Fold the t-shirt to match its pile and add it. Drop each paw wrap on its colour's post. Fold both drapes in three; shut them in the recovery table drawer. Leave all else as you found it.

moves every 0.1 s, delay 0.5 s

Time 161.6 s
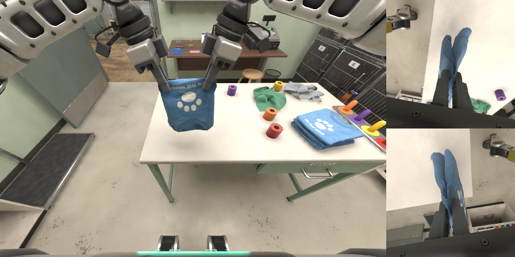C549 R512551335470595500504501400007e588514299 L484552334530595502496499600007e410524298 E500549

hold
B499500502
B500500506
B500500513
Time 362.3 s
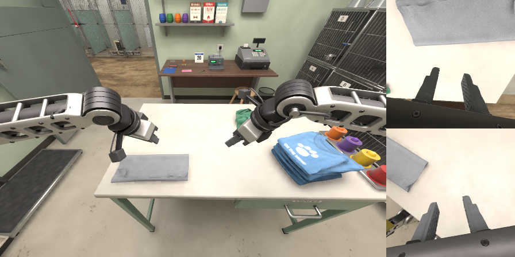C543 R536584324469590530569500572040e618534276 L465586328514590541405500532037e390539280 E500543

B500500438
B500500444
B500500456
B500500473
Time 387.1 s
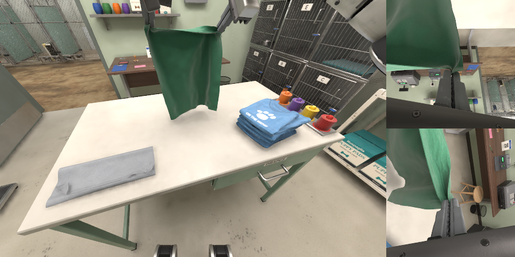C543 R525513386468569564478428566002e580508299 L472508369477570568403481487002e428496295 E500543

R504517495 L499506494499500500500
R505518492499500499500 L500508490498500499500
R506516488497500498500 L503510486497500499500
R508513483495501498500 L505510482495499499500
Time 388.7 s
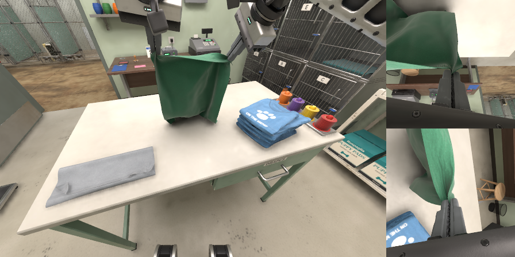C543 R533531365472580552475441577002e597515292 L479522347482581555402485490002e423496293 E500543

R507519483495500497500 L505519482494499498500e499505503
R507519483495500497500 L506519482495500498500e499506503
R507519484495501498500 L505518483495500499500e499506503
R507519484495501498500 L505519483495500499500e500506503
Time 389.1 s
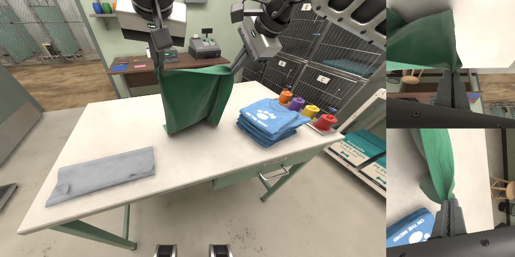C543 R536538357473585546473448581002e602517290 L481529339484585550401486491002e422495292 E500543

R507518483495500498500 L506519483495500499500
R507518483495500498500 L505518483495500499500
R507518484495500498500 L506518482495500499500
R507518484495500498500 L506518482495500499500
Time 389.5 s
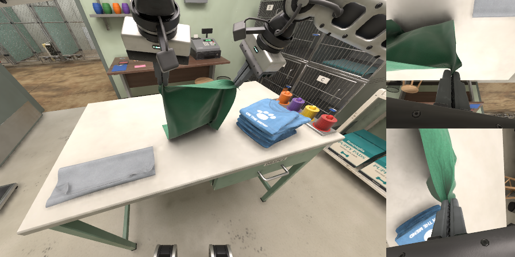C543 R538546349476588540472454584002e606519287 L483537331486589544401488491002e421497293 E500543

R507518484495500498500 L505518483495500499500
R506518484496501498500 L505519483495500498500
R506519484496501498500 L505519483495500498500
R506519484495500498500 L505519483495500499500
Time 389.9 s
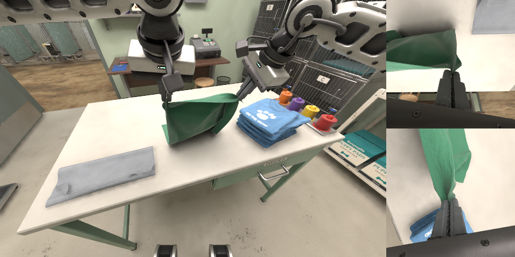C543 R540553342478591534471461587002e609522284 L486545324487592537401490492002e421500294 E500543

R507518485495500498500 L505519483495501499500
R507518485496500498500e506502493 L505519484495500499500
R506518485496500498500 L505519484495500499500
R506518485496500498500 L505519483495500499500
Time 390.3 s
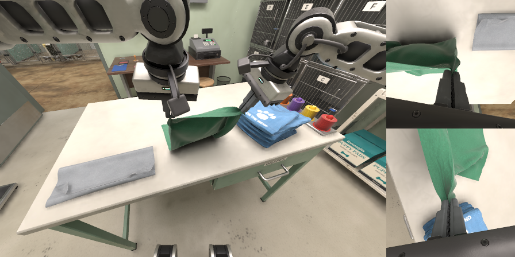C543 R543561335480594528471467590002e613525282 L488553317490594531401492492002e422503296 E500543

R506519485495500498500 L505520484495500499500
R506518485495500498500 L505520484496500499500
R506519485496500498500 L505520484496501499500e503507504
R506518486496500498500 L505518484495501498500
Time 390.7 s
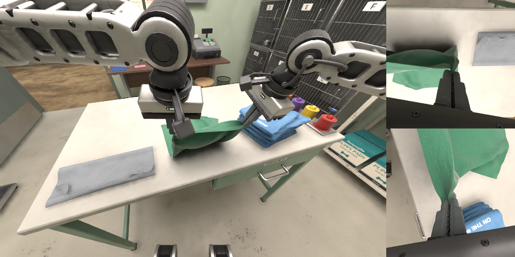C543 R545569328482596522470473591002e615527279 L490561310492597525400493493002e423507298 E500543

R505514489496500498500 L504515487496500499500
R503510492 L502511491497500499500
R502506496 L501506495
L500502498
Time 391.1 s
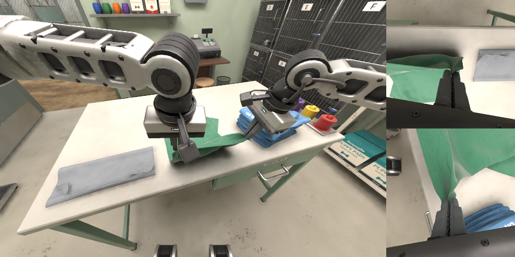C543 R547577321484597515469480593002e617530276 L493569303493598519400495493002e424511300 E500543

hold
hold
hold
hold
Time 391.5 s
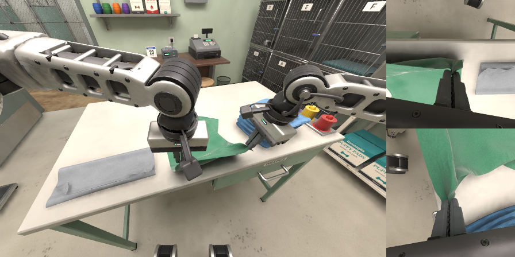C543 R549583317485598511469485594002e619532274 L494575299495599514400496494002e426514301 E500543

R499492506501500500500 L498493505501500501500
R497484512502500500500 L496485511503500502500
R495477518504500501500 L494477517504500502500
R494472522506500502500 L492472521505500502500
R493469524506500502500 L492470522505500502500
R492469524506500501500 L492469523506500502500
R493470524506501501500 L492469523506500503500
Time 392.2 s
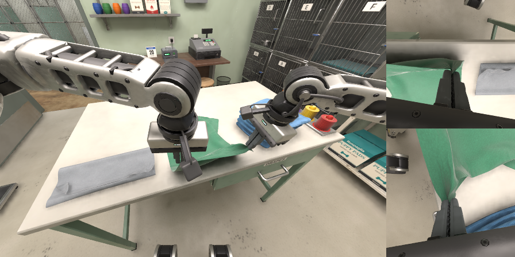C543 R548582318485598512469484594002e619532274 L494574300495599515400496494002e425514301 E500543

R493469524507501502500 L492470523506500503500
R493470524507500502500 L492470524506500502500e497485492
R492470525506500502500e489486509 L491470524506500502500
R492470525506500502500 L491471524506500502500
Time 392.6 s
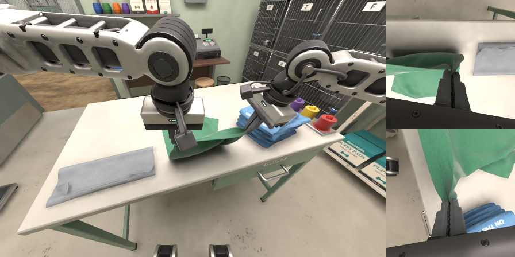C543 R546571326483597518469477592002e616528278 L491563308493597522400494493002e423508299 E500543

R492470525507500502500 L491471525506500503500
R492470525507500502500 L491470525506500503500
R492470525506500501500 L492469524506500503500
R492469525506500501500 L492469524506500502500
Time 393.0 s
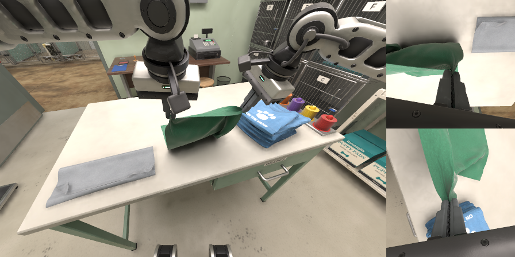C543 R542557336480594527470468590002e611524283 L488550318490595530401492492002e422502296 E500543

R493469525507501502500 L492469525507500502500
R493470525507501502500 L491470526507500502500
R492471526507500502500 L491471526506500503500
R491474527506500502500 L491473527506500503500e506490496
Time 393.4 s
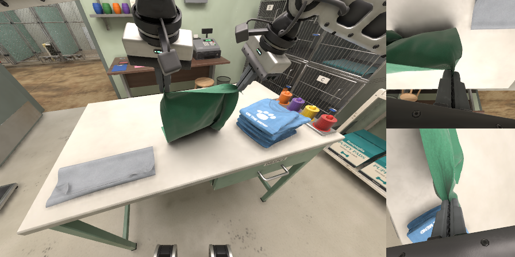C543 R539545347477591535471459587002e606518287 L484537329487591538401489492002e421498293 E500543

R491476528506500502500 L491476528507500502500e506491496
R491479530507500502500 L490478530507501502500
R490482532507500502500 L488481532506500503500
R489484534507501502500 L488483535507500503500
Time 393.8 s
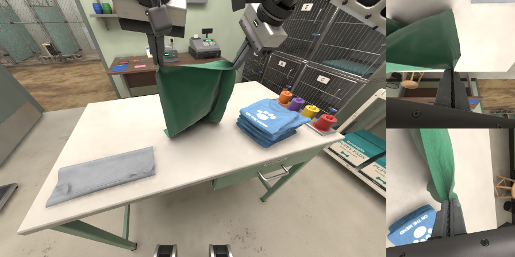C543 R535531358475587543473451583002e599513291 L481524339485587547401488490002e423494292 E500543

R489485533507501502500 L489485534507500503500
R491489527506500501500 L490489528506500502500
R494493520504500501500 L493493520504500502500
R498497511 L496497511
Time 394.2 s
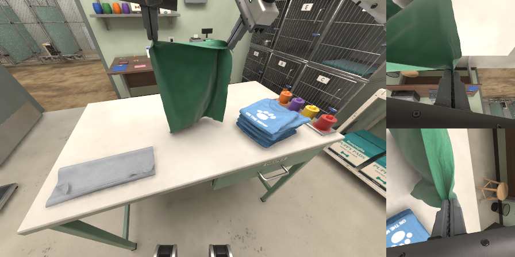C543 R531521370472582550474443578002e590509295 L477513351482582554402485490002e426491291 E500543

hold
hold
hold
hold
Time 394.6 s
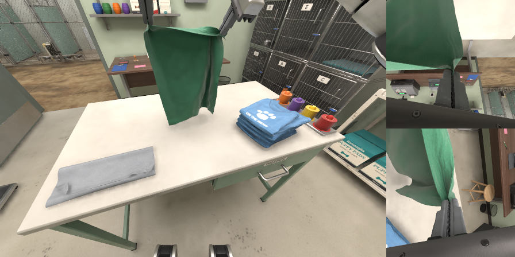C543 R527515383470576557476436573002e578507299 L472507365480577561402483488002e429491292 E500543

hold
hold
hold
hold
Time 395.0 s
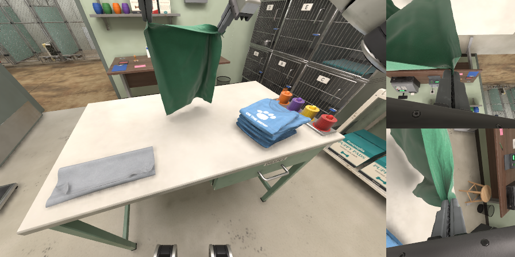C543 R526514386470575558476435572002e576506299 L471506368479575562402482488002e430491292 E500543

hold
hold
hold
hold
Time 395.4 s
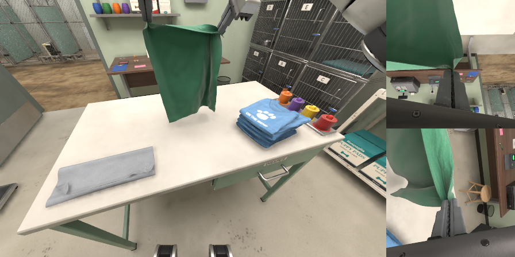C543 R526514386470575559476435572002e576506299 L471506368479575562402482488002e430491292 E500543

hold
hold
hold
hold
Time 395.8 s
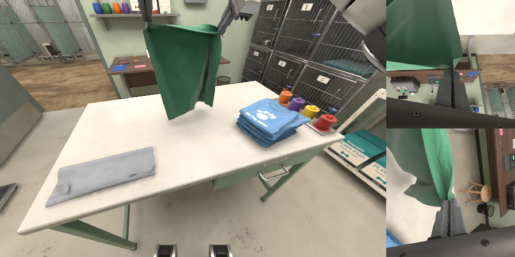C543 R526514386470575559476435572002e576506299 L471506368479575562402483488002e430491292 E500543

hold
hold
hold
hold
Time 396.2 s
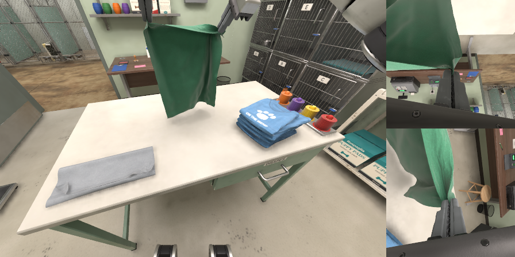C543 R526514386470575559476435572002e576506299 L471506368479575562402483488002e430491292 E500543

hold
hold
hold
hold
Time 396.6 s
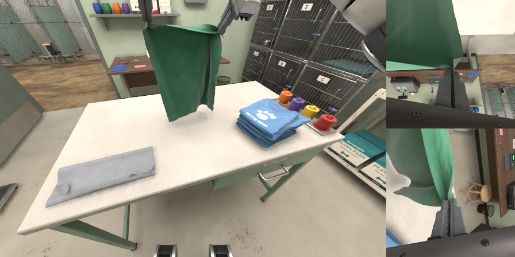C543 R526514386470575559476435572002e576506299 L471506368479575562402483488002e430491292 E500543

hold
hold
hold
hold
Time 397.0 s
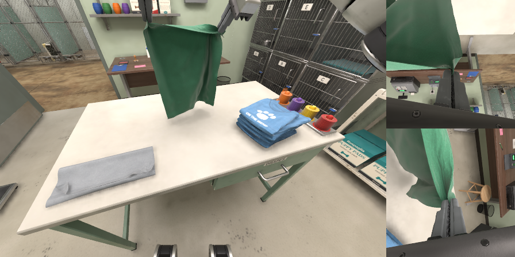C543 R526514386470575559476435572002e576506299 L471506368479575562402483488002e430491292 E500543

hold
hold
hold
hold
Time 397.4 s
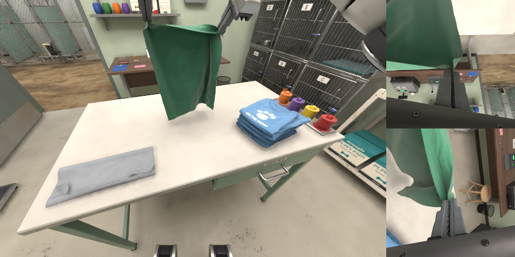C543 R526514386470575559476435572002e576506299 L471506368479575562402483488002e430491292 E500543

hold
hold
hold
hold
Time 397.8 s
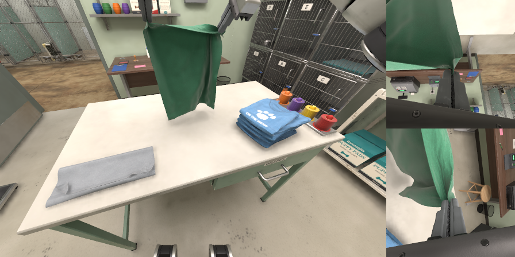C543 R526514386470575559476435572002e576506299 L471506368479575562402483488002e430491292 E500543

hold
hold
hold
hold
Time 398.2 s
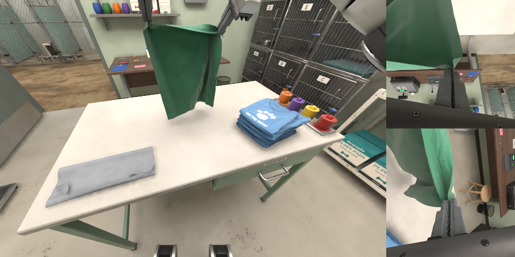C543 R526514386470575559476435572002e576506299 L471506368479575562402483488002e430491292 E500543

hold
hold
hold
hold
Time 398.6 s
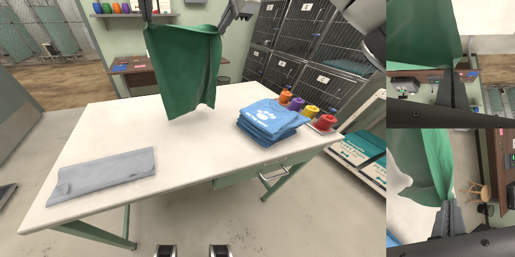C543 R526514386470575559476435572002e576506299 L471506368479575562402483488002e430491292 E500543

hold
hold
hold
hold
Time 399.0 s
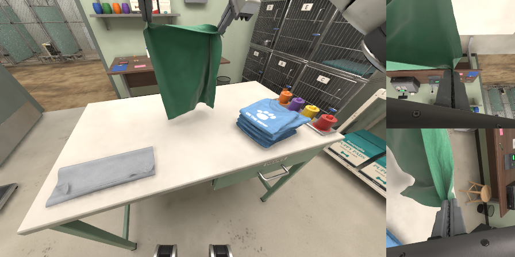C543 R526514386470575559476435572002e576506299 L471506368479575562402483488002e430491292 E500543

hold
hold
hold
hold
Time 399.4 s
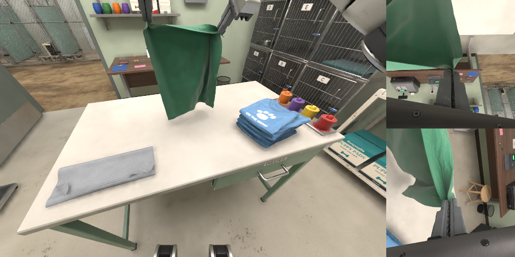C543 R526514386470575559476435572002e576506299 L471506368479575562402483488002e430491292 E500543

hold
hold
hold
hold
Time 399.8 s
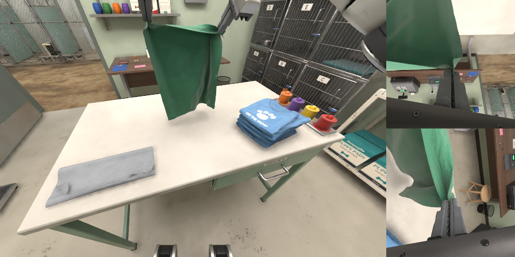C543 R526514386470575559476435572002e576506299 L471506368479575562402483488002e430491292 E500543

hold
hold
hold
hold
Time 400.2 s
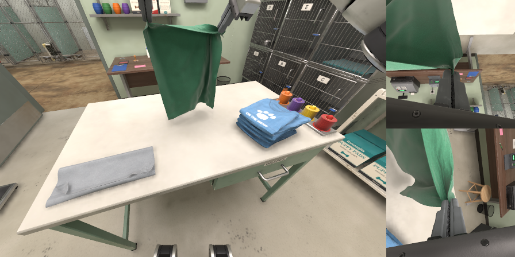C543 R526514386470575559476435572002e576506299 L471506368479575562402483488002e430491292 E500543

hold
hold
hold
hold
hold
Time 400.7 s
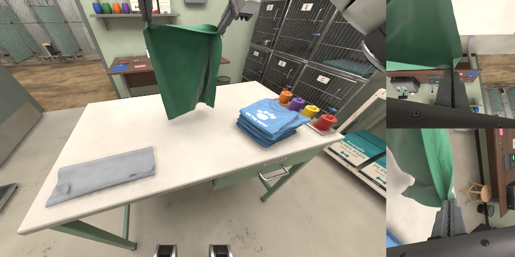C543 R526514386470575559476435572002e576506299 L471506368479575562402483488002e430491292 E500543

hold
hold
hold
hold
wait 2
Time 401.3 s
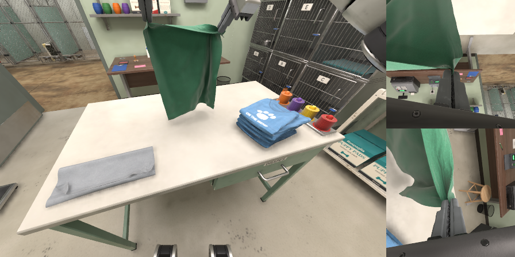C543 R526514386470575559476435572002e576506299 L471506368479575562402483488002e430491292 E500543

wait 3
R500500500502499498500
R500501500503497496500
R500502500503495494500
R501503500503493492500
R500502500504493492500
R500502499504493492500
R500502499504492491500
R500502500504492491500
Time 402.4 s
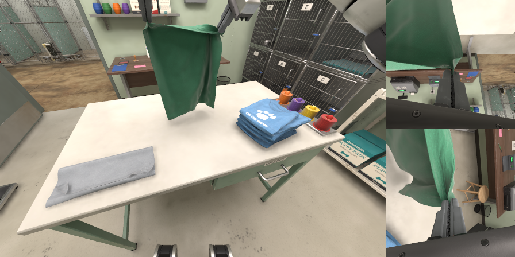C543 R526514386471575560471434569002e576506299 L471506368479575562402483488002e430491292 E500543

R500502500504493492500
R500502500504493492500
R500502500505493492500
R500503500505493492500
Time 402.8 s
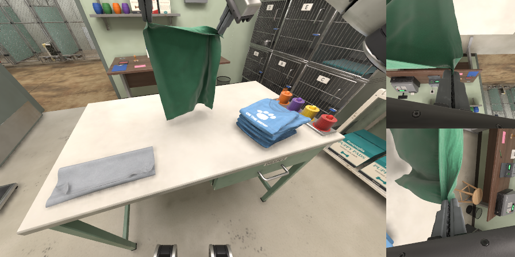C543 R526515386473575560456434561002e576506299 L471506368479575562402483488002e430491292 E500543

R500503500504493492500
R500502500503493492500
R500502500504492491500
R500502500504493492500
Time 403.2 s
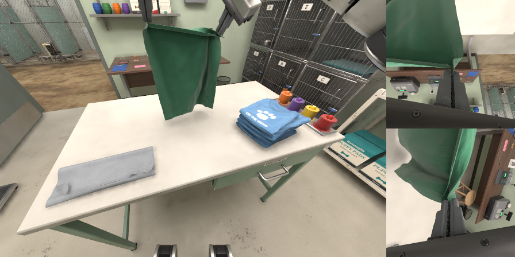C543 R525515386475574562442437552002e577506299 L471506368479575562402483488002e430491292 E500543

R501502500503495494500
R500501500502496495500
hold
hold
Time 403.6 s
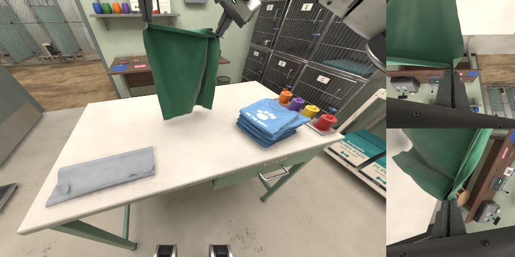C543 R525517386477573564429442541002e578507299 L471506368479575562402483488002e430491292 E500543

hold
hold
hold
hold
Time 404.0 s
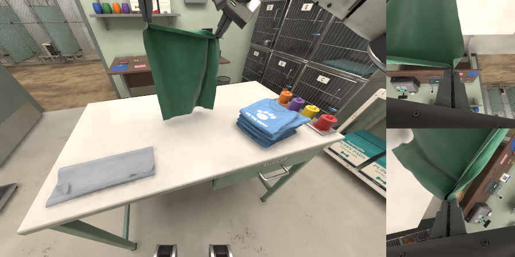C543 R525517385478573565421447532002e578507299 L471506368479575562402483488002e430491292 E500543

hold
hold
hold
hold
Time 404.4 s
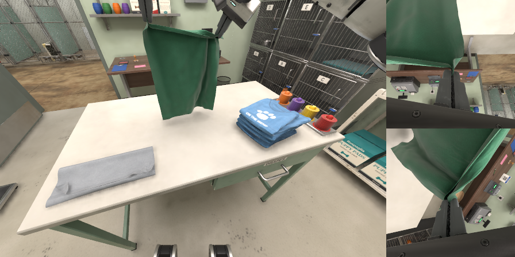C543 R525517386478573565421447532002e578507299 L471506368479575562402483488002e430491292 E500543

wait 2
R501505497 L500505497
R502511494 L502510494
R504515490 L503515490500500500500
R505517487 L504517487e490501498
R506516484498500499500 L505516483499500500500
R507515481496500499500 L506514481497500499500
R507513479495500499500 L506513480496500499500
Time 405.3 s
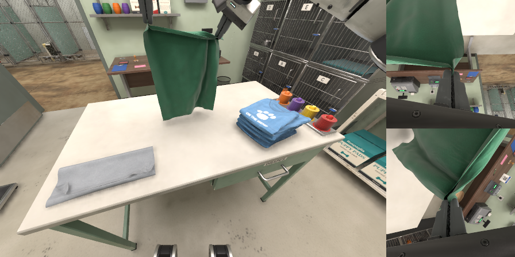C543 R525518385478573565421447532002e579507299 L472507367479575562402483488002e430491292 E500543

R508512478495500499500 L506512479497500499500
R508512478495501498500 L507512478497499500500
R508513478495501498500 L507512478497499500500
R508514479495501499500 L507513479496500499500
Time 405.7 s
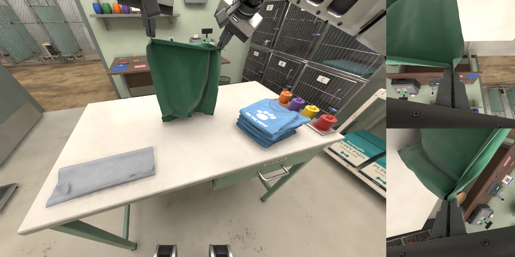C543 R527525379479574564421449533002e586510297 L474514361479576562402483488002e425493292 E500543

R507515480495502500500 L506514480496500498500
R507516481495503500500 L506516481495500499500
R507517481494503500500 L506516482495500499500e498501500
R507518481494503500500 L506517482495500499500
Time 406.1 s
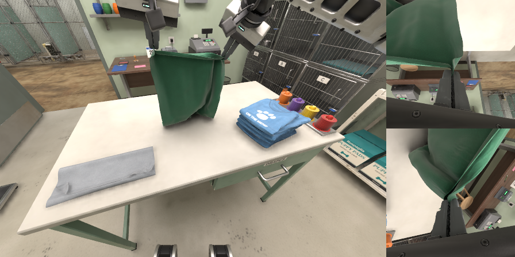C543 R530531369480578559420452536002e593512294 L477520352480579558402484489002e423494292 E500543

R507518481495504500500 L505517482496500499500
R507519482495504500500 L505518482496500499500
R507519482494503500500 L506518482495500498500
R506518482494503500500e508502494 L506518482495500498500
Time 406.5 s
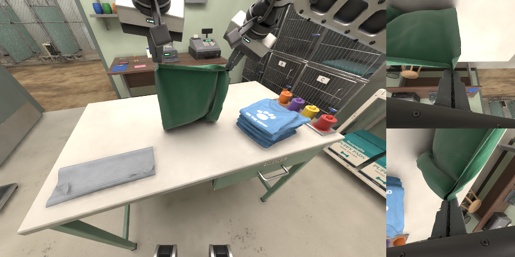C543 R533537361482582554421455542002e598514292 L480526343482583554402485490002e422495292 E500543

R506518482495503500500 L506517483495500499500
R506518482495504500500 L505518483495500499500
R506518483494504500500 L506518482495500499500
R506518483494504500500 L505518482495500498500
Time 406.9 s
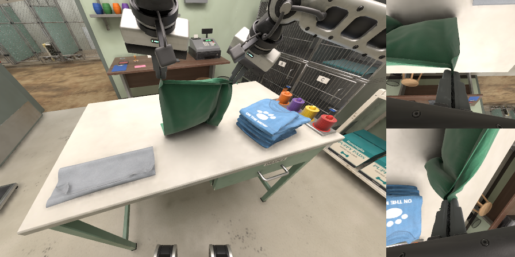C543 R536545353484586549423458549002e603517289 L482534335484586548401487491002e421497293 E500543

R507518483494504499500 L506518483495500498500
R507518483495504499500 L506518483495500499500
R506518483495504499500 L506518483495500499500e503504503
R506518483494504499500 L505518483495500498500e501504502
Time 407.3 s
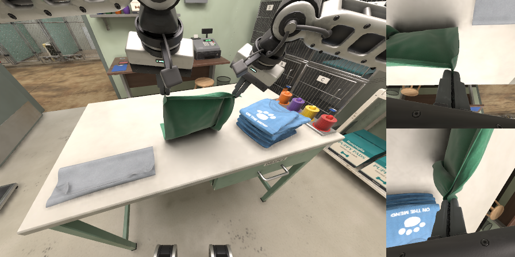C543 R538553345486589543426462555002e606518286 L485542328486590542401488492002e421499294 E500543

R506518483494505499500 L505518483495500498500
R506518483494505499500 L505518483495500498500
R506518484495504500500 L505518483495500499500
R506518484495504500500 L505518483494500499500
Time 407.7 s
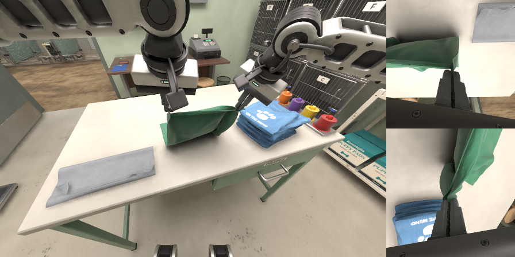C543 R541560338489593536429467562002e609521284 L487550320488593536401490492002e422502296 E500543

R506517484494504499500 L506519483494500498500
R506517484494504499500 L505519484495500498500
R506518484495504499500 L505519484495500498500
R506519484495504499500 L505519484495500499500
